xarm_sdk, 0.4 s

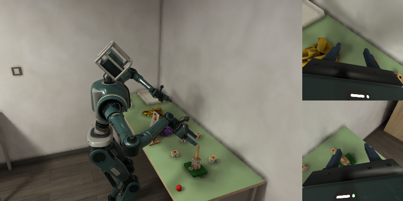R 530 -361 302, 77 -25 -59, -31 -95 0, 70. L 524 435 226, 62 53 -57, 66 -76 1, 70. Base. Camera 126 -1413 1013, 12 91 -39, 99 -12 2
right.set_servo_cartesian([530.1, -361.3, 302.2, -179.5, -53.6, -18.4])
right.set_gripper_position(544)
left.set_servo_cartesian([523.8, 435.3, 226.1, 179.2, -55.1, 41.6])
left.set_gripper_position(541)
base.move(0.0, 0.0, 0.0)

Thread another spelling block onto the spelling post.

right.set_servo_cartesian([529.8, -361.5, 302.3, -179.5, -53.7, -18.4])
left.set_servo_cartesian([523.6, 435.2, 226.2, 179.2, -55.1, 41.6])
base.move(-4.8, 8.1, 12.9)
